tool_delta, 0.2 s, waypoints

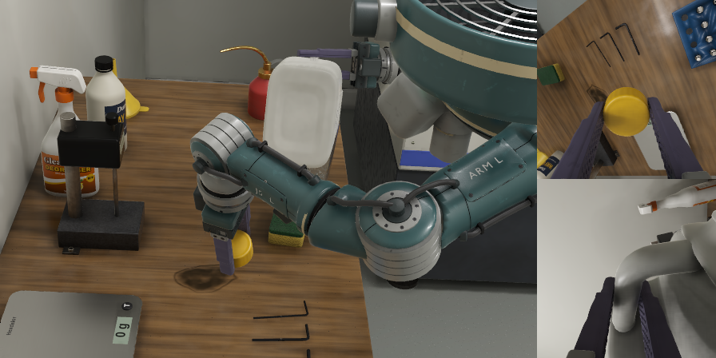R 107 704 1400, -97 -8 -22, 0 94 -33, 24. L 0 722 884, 8 93 36, -33 37 -87, 46. Camera 1905, 3 57 82, 100 -6 0

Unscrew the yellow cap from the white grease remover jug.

R501498500501500502476 L500500500500500500490
